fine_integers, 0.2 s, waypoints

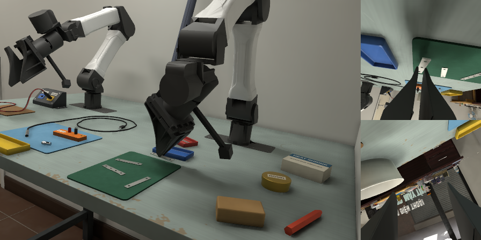R 357 -294 114, 86 2 -51, 13 96 25, 75. L 361 228 29, -6 -63 -77, 100 -8 -2, 9. Camera 867 546 239, -85 -47 -22, -50 86 9
35743,-29409,11424,2908,20948,1953,7500,36105,22757,2945,19010,17681,-7003,884

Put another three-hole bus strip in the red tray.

35743,-29404,11422,2906,20949,1954,7500,34869,22035,6101,19365,17053,-6566,502
